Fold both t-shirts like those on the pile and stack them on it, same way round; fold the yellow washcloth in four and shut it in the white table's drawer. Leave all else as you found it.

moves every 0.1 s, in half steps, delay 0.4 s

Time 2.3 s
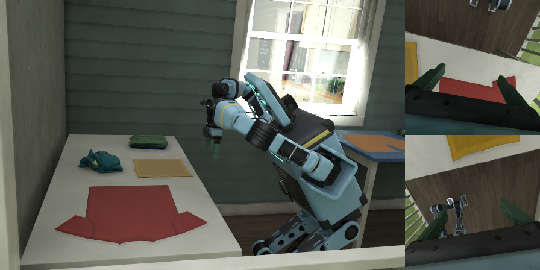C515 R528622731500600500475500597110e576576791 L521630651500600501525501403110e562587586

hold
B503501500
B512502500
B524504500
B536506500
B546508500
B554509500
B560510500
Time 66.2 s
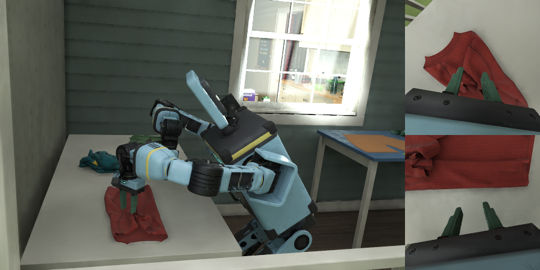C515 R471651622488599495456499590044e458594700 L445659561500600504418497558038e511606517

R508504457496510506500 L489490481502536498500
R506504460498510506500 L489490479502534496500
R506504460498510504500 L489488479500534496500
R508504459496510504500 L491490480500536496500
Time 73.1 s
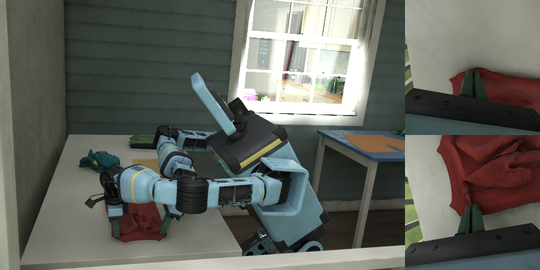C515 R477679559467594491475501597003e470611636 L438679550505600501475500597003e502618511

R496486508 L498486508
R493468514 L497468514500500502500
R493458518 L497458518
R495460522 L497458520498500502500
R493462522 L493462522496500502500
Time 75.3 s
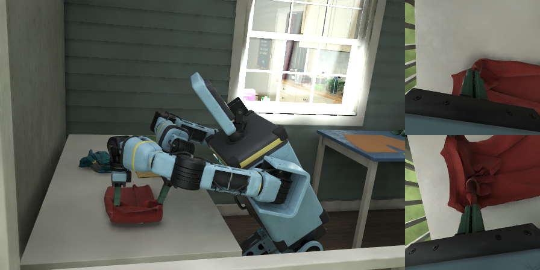C515 R472657576467593485474506596003e464599657 L434657566497600492474507596002e498605524

B500493500
B500489500
B500485500
B500481500
B500477500
B500473500
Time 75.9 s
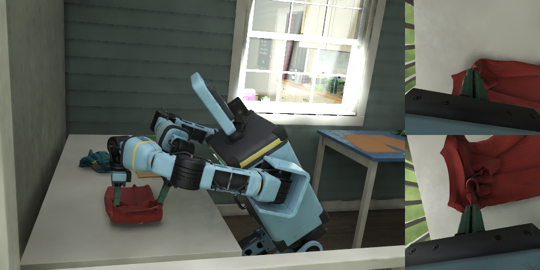C515 R472657577467593485474506596003e464599658 L434657567497600492474507596002e498605525

B500470500
B500467500
B500466499
B500464499
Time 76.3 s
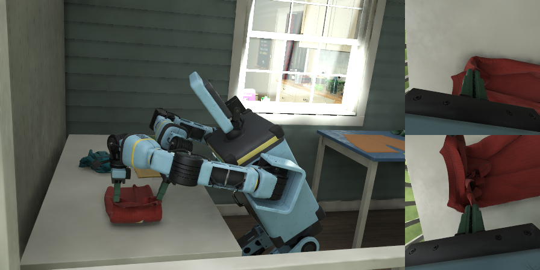C515 R470657584467593485474506596003e462599666 L432657575497600492474507596002e496605533

B500463500
R500500502 B500462500
B500462500
B500463500
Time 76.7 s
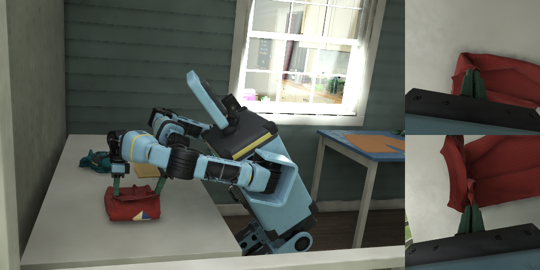C515 R466657598467593485474506596003e459599679 L429657589497600492474507596002e492605547

B500464500
B500465500
B500467500
B500470500
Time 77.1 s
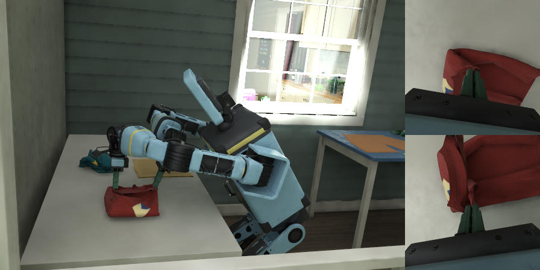C515 R462657614467593485474506596003e455599695 L424657605497600492474507596002e488605562

B500473499
B500477499
B500480500
B500484500
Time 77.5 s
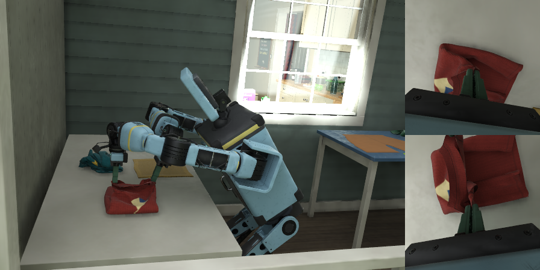C515 R458657629467593485474507596003e451599710 L421657620497600492474507596002e484605577

B500489500
B500494500
hold
R500500498
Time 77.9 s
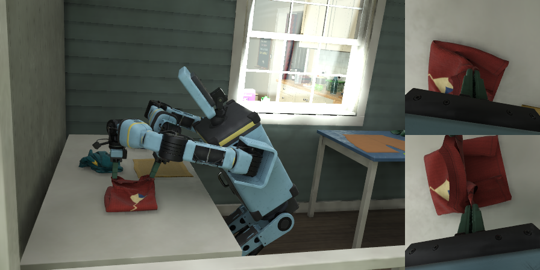C515 R456657639467593485474507596003e448599720 L418657630497600492475507596002e481605587

hold
hold
hold
hold
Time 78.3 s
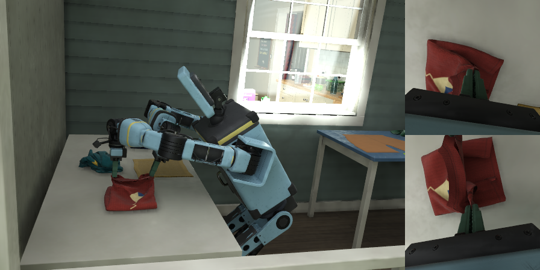C515 R455657642467593485474507596003e447599723 L417657633497600492475507596002e481605591

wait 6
R502500496 L502500496 B500499500
R502500492 L502500492 B500497500
R503500488 L503500488 B500494500
R505500486 L503500486 B500491500
R505500482 L505500482 B500489500
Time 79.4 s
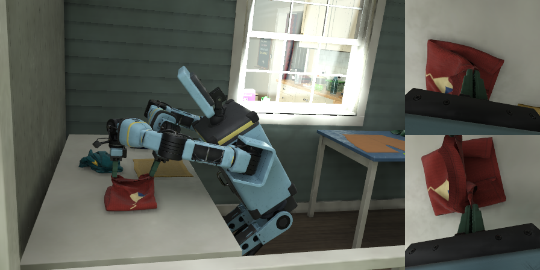C515 R455657642467593485474506596003e447599723 L417657633497600492475507596002e481605590

R505500478 L507500478 B500488499
R506500474 L508500473 B500487499
R508500469 L508500471 B500486500
R508500469 L506500470 B500485500
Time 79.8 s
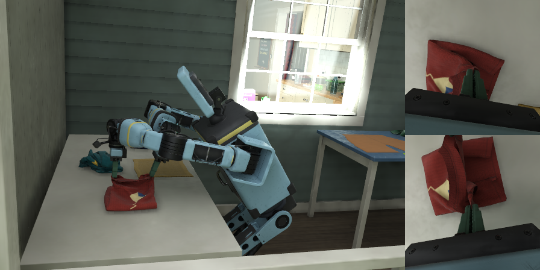C515 R455657642467593485474506596003e448600723 L417657632497600492475507596002e481605590

R508500471 L506500470 B500484500
R506500472 L508500471 B500484499
R508500471 L508500473 B500486499
R506500474 L506500474e511494483 B500487500
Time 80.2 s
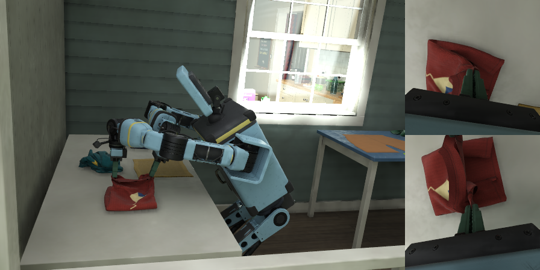C515 R455657641467593485474506596003e448600723 L417657633497600492475507597002e482605591

R507500476 L507500476 B500488500
R505500482 L505498482 B500490500
R503500486 L503500486 B500492500
R503500488 L503500488 B500495500
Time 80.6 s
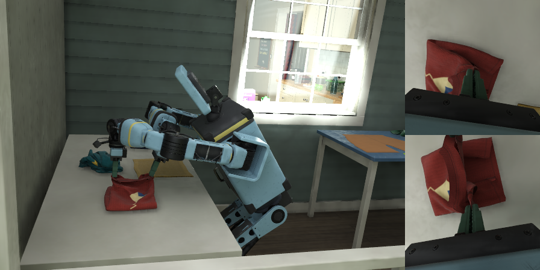C515 R455657642467593485474506596003e448601723 L417657633497600492475507597002e482606593

B500497500
hold
L500500498
hold
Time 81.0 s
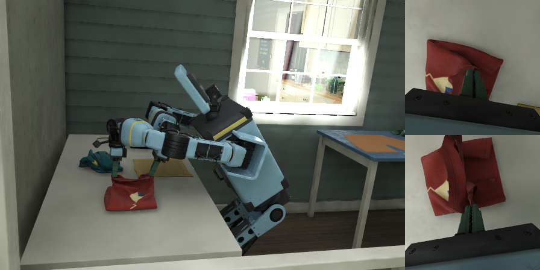C515 R455657642467593485474506596003e449601724 L417657633497600492475507597002e483605594

hold
hold
hold
R498508504488498497500 L498508504488500499500
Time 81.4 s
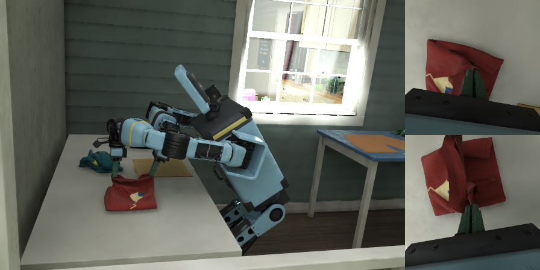C515 R455657642467593485474506596003e449602724 L417657633497600492475507597002e483605595

R494516508476496495500 L496516508476500495500
R493520512470494494500 L493518512470500496500
R495518510470494494500 L493518510470500496500
R494518508472494494500 L494518508470498496500
R494518508472494494500 L496518508470498496500
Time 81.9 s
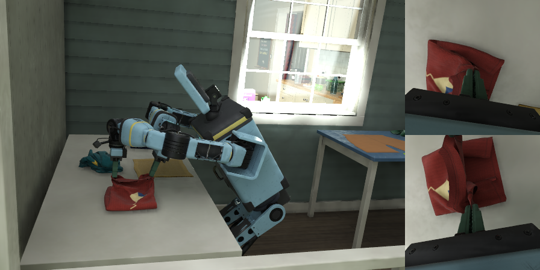C515 R455657642468593482474510596003e448602726 L417657633497599489475510596002e483605596

R495518510472494494500e479534561 L495518510470500496500
R495516512472496494500 L495516510470500496500
R495516512472496494500 L495516510470500496500
R495518510472494494500 L495518510470500494500
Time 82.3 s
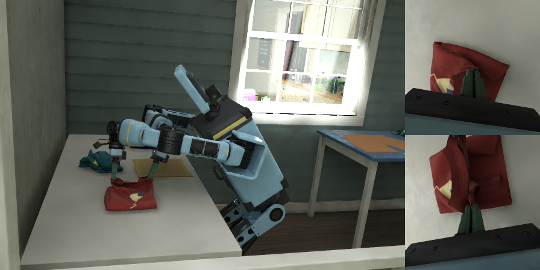C515 R454661644473588461471531590003e441609738 L416661635501595467475532591002e477605606

R495516510472494496500 L495518510470498494500
R495516510472494496500 L495516510470498496500e488516565
R495516512472496494500 L495514512472500496500
R495516512470496494500 L495514512472500496500
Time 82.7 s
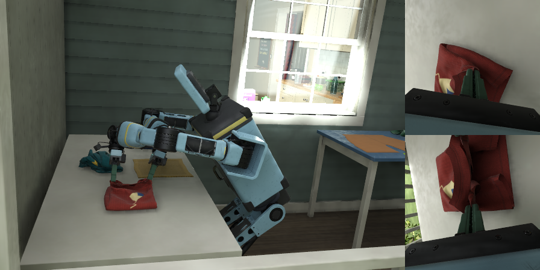C515 R452665647479579442469551580003e438618751 L415665637504585447476552582002e472607618

R495514512470494494500e511556555 L495516512470500496500
R495514512474494496500 L495514510472500496500
R496508508484496497500 L498508508482500497500
hold
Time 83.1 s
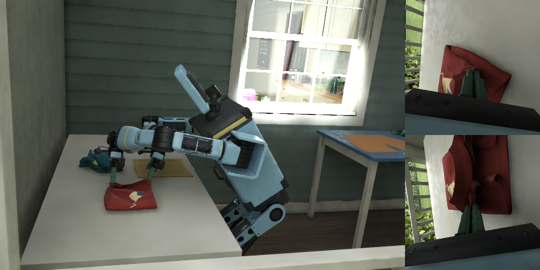C515 R451669649484565426469568567003e437630764 L413669639507571430478570568002e469611632

R500500498
hold
hold
hold
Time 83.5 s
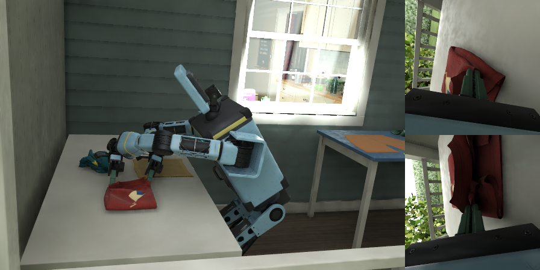C515 R451671652489551415469580552003e439641774 L413672642509557418480582554002e468618644

hold
hold
hold
hold
hold
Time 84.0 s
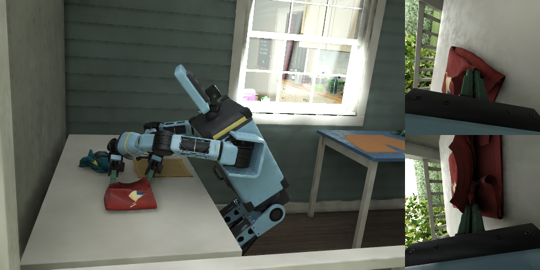C515 R451671652489551415469580552003e439641774 L413671642509556418480582554002e468618644

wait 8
R498502504 L498502504502500500500
R498504506 L496502506504500502500
R498504508 L496504508504500502500
R498504508500500500510 L496504506504500502510
R498502506500500500505 L498504506504500500505
R498502504 L498502504504500500500
R498502504 L498504504
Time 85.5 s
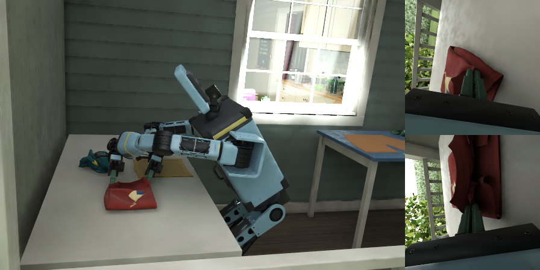C515 R450672652489551415469580552003e440641775 L412672643509558419479581555002e468618644

R498504504500500500509 L498504504502500502509
R500504504 L500504504504500502500
R498504506 L498502504
R497500512508502502500 L497500510510500501500
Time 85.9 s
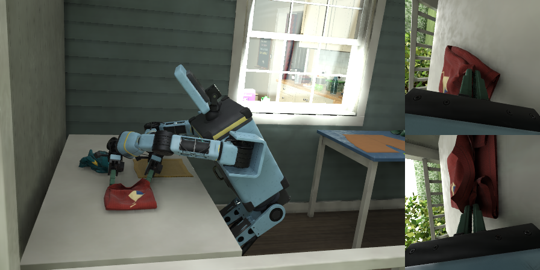C515 R450672654489551415469580552005e440641776 L412672644509560421479579558005e468619644

R495496520514502503500 L495498520518502501500
R497494522518502503500 L495494522520500501500
R495496524518504503500e494456498 L494494526520500503500
R495496524518504503500 L494494526520500503500
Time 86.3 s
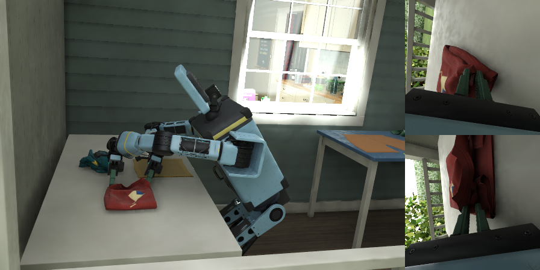C515 R450673655489552415469579552014e440642777 L411673645508563422478577560014e468619644

R495496524518502503500 L495496524522500501500
R495494524518502503500 L495496522522500501500
R495494524518504503500 L493496522520500503500
R495494524518502503500 L493494524520500503500
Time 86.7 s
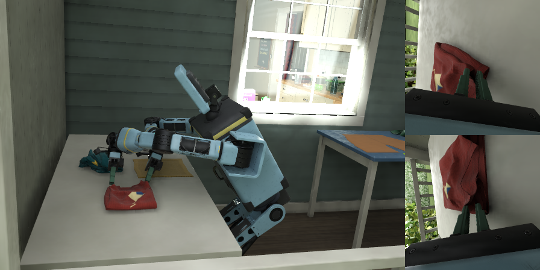C515 R449672660486562423469571563014e439634778 L410672650507574433477567571014e468617643

R495494524520502503508 L495494524520500501508
R495490518522504503500e497452486 L497488518520500501500
R497484510524504503507 L497484512520498501508
R496480506526504503500 L498480508522498501500
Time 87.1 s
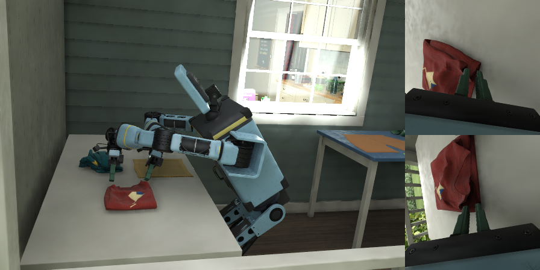C515 R448671665483571432469561573014e438626778 L409671655506583445477555580014e468615641

R498480506526504503506 L498480508520500501506
R498480508528504502500 L498480508520500501500
R496480508528502502506 L498480508520500501506
R496478508526502503500 L498480506520500501500
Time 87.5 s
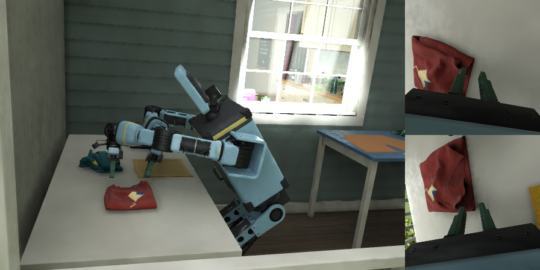C515 R447668669480581446469548582028e438617774 L408668659506591458476542588028e468614638

R496480508524504503500 L500482508520500501500
R498488504516502501500 L500488506
hold
hold
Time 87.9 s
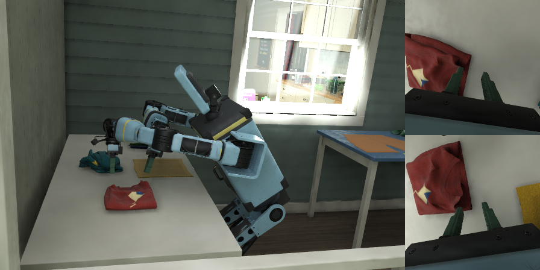C515 R446664671477590464471529591040e438608766 L408664661505596473476528593040e469612633

hold
R503504484504502500509e503492476 L507506484506498498509
R504508466508502498517e505490450 L512510467510498495518
R505510456510500497500e506496438 L514512457512500495500
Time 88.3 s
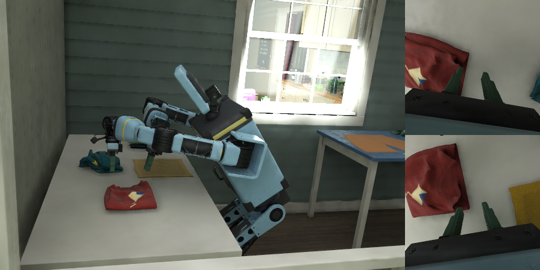C515 R446662671476593473472520594040e439603761 L408662662505598479476521595040e469611629

R506512458510500495509 L514514459512500495508
R506514464510500495500 L514516465512498495500
R504518468510500497500 L512520469510498495500
R503526474506500498500 L509528475506500496500
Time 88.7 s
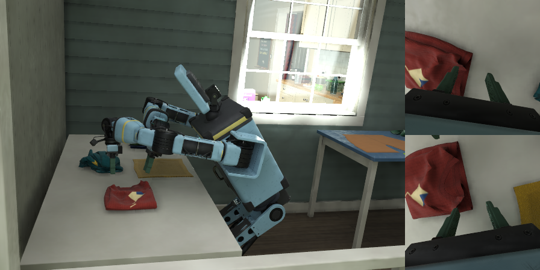C515 R446663667477594476473517595057e440602756 L410663657507598484475517595058e470611625

R503534482 L507536484
R501542490 L504540492e501514490
R502544494 L502542494
R500532498 L500530496
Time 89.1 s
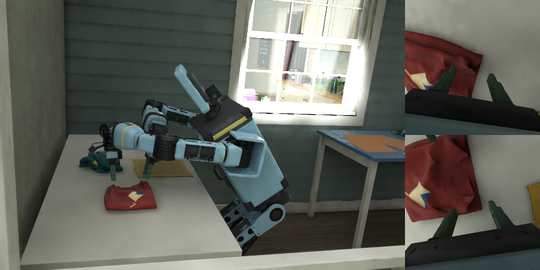C515 R447666659479596483473511596066e441603744 L412667650511599492475511596066e472614614

R498518498 L500520498
R500514500 L500514500
R500514500 L500514502
R500512500 L500512500
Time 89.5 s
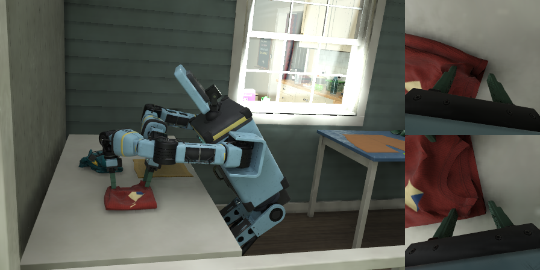C515 R448675657480597484473511596066e441609740 L413675648511599492475511596066e473618612

R500512500e502500494 L500510500
L500508500
hold
hold
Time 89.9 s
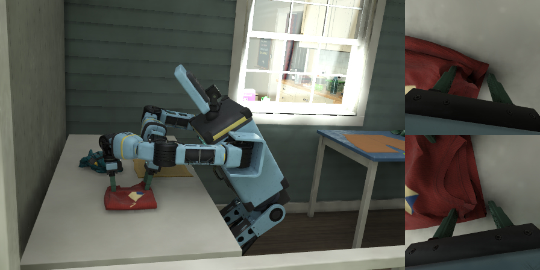C515 R447678657480596483473511596066e441611740 L413678648511599492475511596066e473620611

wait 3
R500504498502500500493 L502504498500500500494
R502504496502500500487 L502504496500500500487
R502502494 L502502494
R500502494500500500491 L502502494502500500492
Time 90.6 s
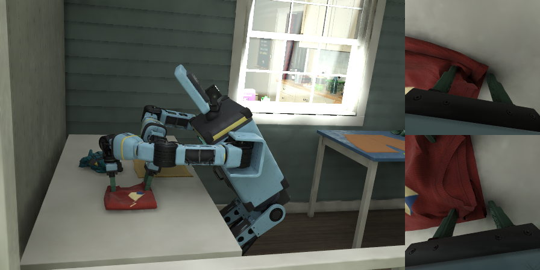C515 R447679657479596483473511596066e441611740 L413679648511599492475511596066e473620612

R502502494 L502504492
R502502494502500500494 L502504494502500500493
R502502494 L502504492500500500500
R500504494500500500493 L502504494500500500494
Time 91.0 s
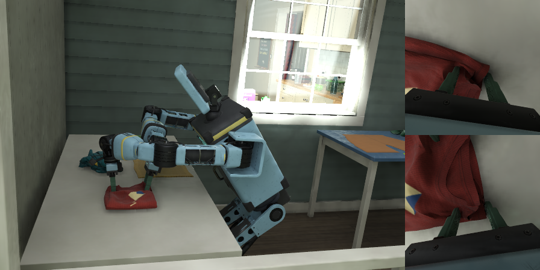C515 R448679656479596483473511596046e441611739 L413679647511599491475511596046e473620611

R500504494 L502504492
R500504494502500500493 L502504494500500500493
R502504492 L502504492
R502504494502502500493 L502504492502500500492
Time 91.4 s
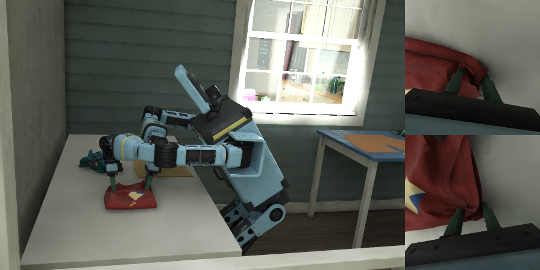C515 R448679654480596483473511596033e441611737 L414679646511599492475511596033e473620609

R502504494 L502504492
R502504494500500500492 L502506492500500500493
R502504492 L502506492
R502506492500500500493 L502506492500500498493
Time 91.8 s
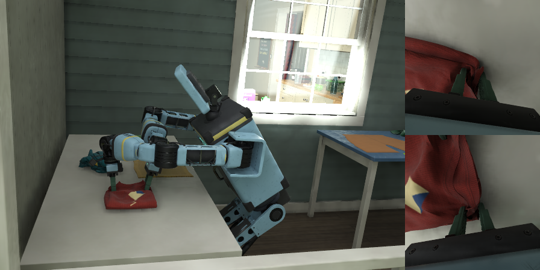C515 R448678653479596484473511596020e442611736 L414679644511599492475511596020e474620608

R502506492 L501506490
R502506494502500500495 L499506490500500500495
R502506492502500500495 L499506490500500500495
R502506492500500498495 L501506490500500500495
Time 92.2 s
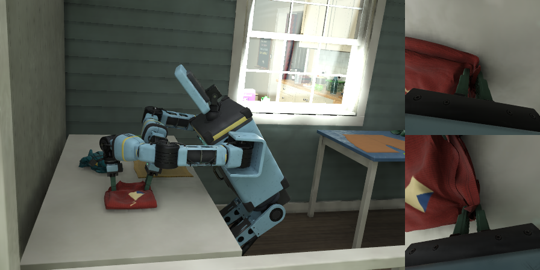C515 R449678652479596483474511596011e442611735 L415678643511599492475511596011e474620607

R502506494
hold
hold
hold
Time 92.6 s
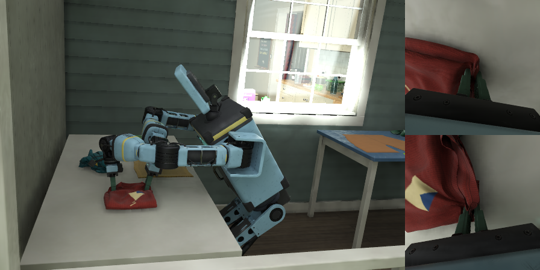C515 R449678650478596484474510596009e443611733 L415678642511599492476510596009e475620606

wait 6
R502490498502500500500 L500490496
R504476498 L502474496502500502500
R506466498502500502500 L504466496502500504500e507474488
R504464500 L504464498502498504500
R504462500502500502500 L502460500
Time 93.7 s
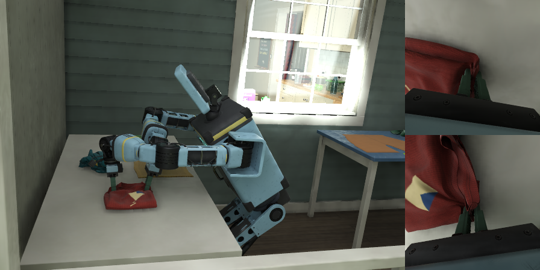C515 R449678650479596484474510596009e443611733 L415678641511599492476510596009e475620605

R504462500e508472498 L502462500500500502500
R504462498502500502500 L502462500502500504500
R504466500 L504464500
R504478500 L502478498
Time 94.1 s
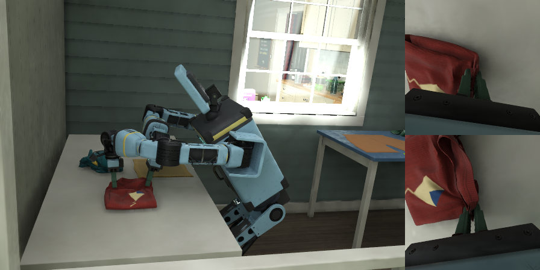C515 R450671650478596485474509596009e444608732 L416671641509599494475508596009e476616603

R500492500 L500492500
hold
hold
hold
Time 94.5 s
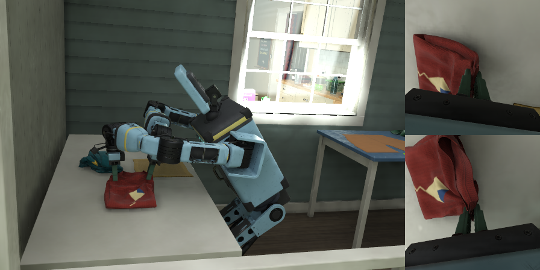C515 R451663650477596486474507596009e445602732 L416663641507600495475507597009e478613602

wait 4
R500496500e498508498 L500496500
R500484500e494518500 L500484500500500502500e500514498
R500468500e494518500 L500468500e498518502
R500456500500502502500e496510500 L500456498e498504508
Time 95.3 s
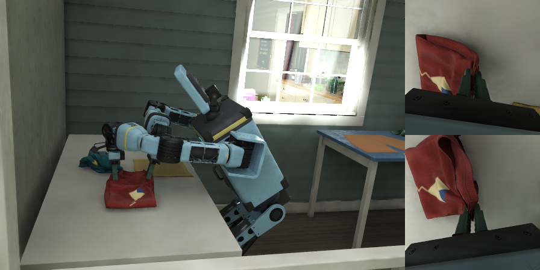C515 R451663650477596486474507596009e445602732 L416663641507600495475507597009e478612602

R500446500e500502498 L500444500e499488514
R500442500e502496498 L500442500498498500500e501480514
R500450500e504488498 L500450500e501476512
R500460500e504488498 L500460500e503478510
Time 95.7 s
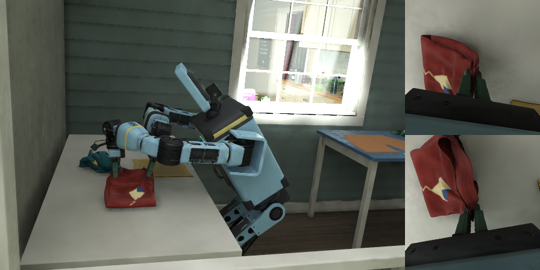C515 R451659650477596486474507596009e444605732 L416659641506600495475507597009e478614602

R498464500e504486500 L500464500e503478510
R500462500e506484500 L498464500e503476510
R500464500e506486498 L500464500e503476510
R500468500e506490498 L500466500e503478510
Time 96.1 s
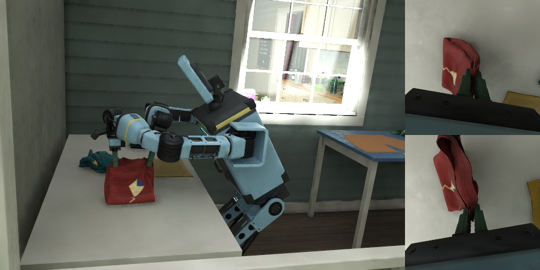C515 R451647650476596487474507596009e445604731 L416647641506600494475507596009e478610605

R500468500e508492498 L500468500e503478510
R500468500e510496497 L500470500e503480512
R500476500e512502497 L500478500e505482514
Re512516497 Le505494514
